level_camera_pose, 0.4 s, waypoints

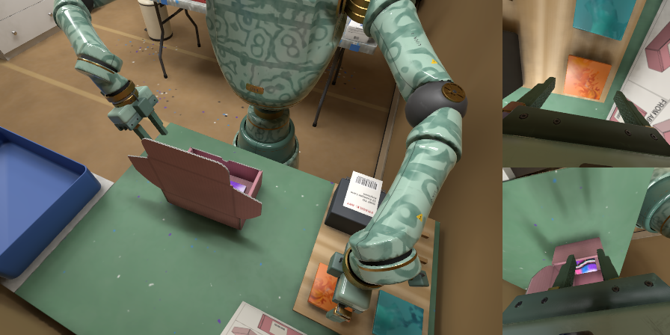R -242 524 473, 36 92 -14, 36 0 93, 40. L 187 573 119, 0 100 0, -42 0 -91, 110. Base. Camera 1474, 1 81 58, 100 -1 0
R439631368536592486536500593040 L547643280500600500458500409110 B500500500

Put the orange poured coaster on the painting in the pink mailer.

L547655280500600500458500409110
